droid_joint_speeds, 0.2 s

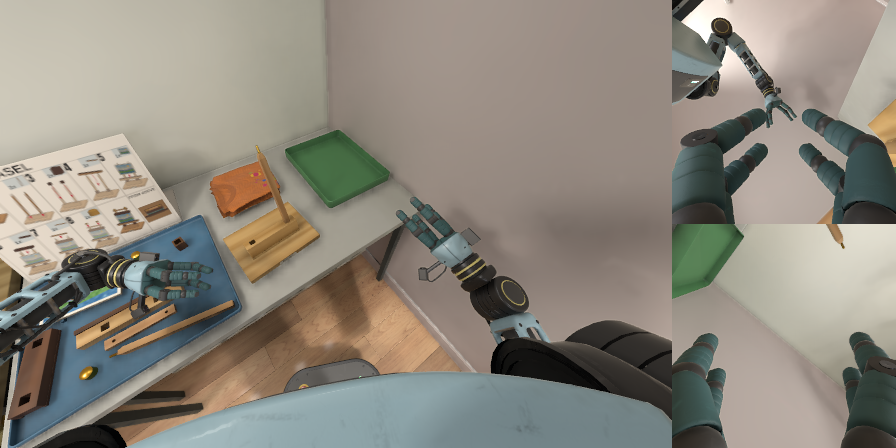R joints -46 16 17 136 127 -24 -147, 406 -241 250, 91 40 14, -37 61 70, 112, tips 19 -66 131, 19 66 131, -19 66 131, -19 -66 131. L joints 22 69 -47 85 -26 90 29, 356 248 174, -23 -97 -12, 60 -4 -80, 30, tips 19 23 131, 19 -23 131, -19 -23 131, -19 23 131. Torso joints 725. Base. Camera 124 -11 636, 58 -10 -81, -17 -99 0

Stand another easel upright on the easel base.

[0.00, 0.00, 0.00, 0.00, 0.00, 0.00, 0.00, 0.00, 0.000, 0.000, 0.000, 0.000, 0.000, 0.000, 0.000, 0.000, 0.000, 0.000, 0.000, 0.000, 0.09, 0.35, 0.05, 0.40, -0.71, -0.28, -0.35, 0.73, 0.000, 0.000, 0.000, 0.000, 0.000, 0.000, 0.000, 0.000, 0.000, 0.000, 0.000, 0.000, 0.000, 0.000, 0.000, 0.00]
